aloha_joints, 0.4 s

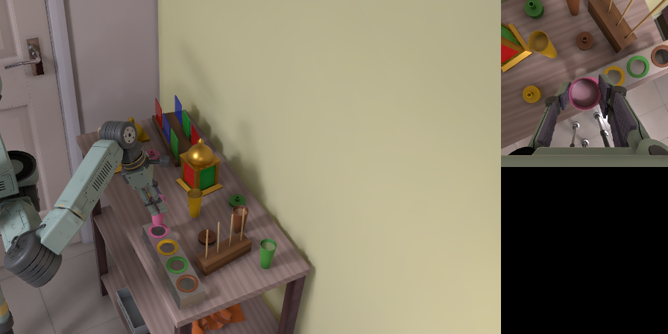R joints 99 105 -53 129 -74 97 62, 560 -184 150, 34 -16 -93, -43 -90 0, 44. Torso joints 575. Base. Camera 117 -1295 1288, 42 64 -64, 87 -49 8
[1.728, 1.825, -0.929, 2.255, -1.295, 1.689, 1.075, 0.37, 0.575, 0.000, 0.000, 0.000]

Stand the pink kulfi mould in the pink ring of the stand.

[1.768, 1.806, -0.947, 2.276, -1.320, 1.673, 1.055, 0.33, 0.576, 0.000, 0.000, 0.000]
